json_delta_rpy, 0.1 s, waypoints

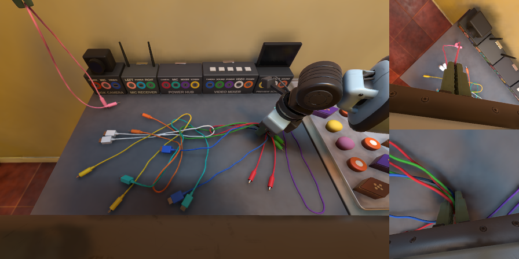R 470 -207 23, 16 16 -97, 70 -71 0, 6. L 553 318 330, 16 12 -98, 58 -81 0, 3. Base. Head 0 55. Camera 193 0 428, 57 0 -82, 0 -100 0

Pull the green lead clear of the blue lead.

{"right": {"position": {"x": 1.0, "y": 0.3, "z": 0.3}, "rotation": {"roll": -0.1, "pitch": 0.0, "yaw": 0.3}, "grip": 0.00}, "left": {"position": {"x": -24.2, "y": 14.0, "z": -30.5}, "rotation": {"roll": -1.2, "pitch": 2.0, "yaw": 0.0}, "grip": 0.00}, "base": {"forward": -0.5, "left": 0.4, "turn_left": 0.0}, "head": {"pan": 0.0, "tilt": -0.1}}
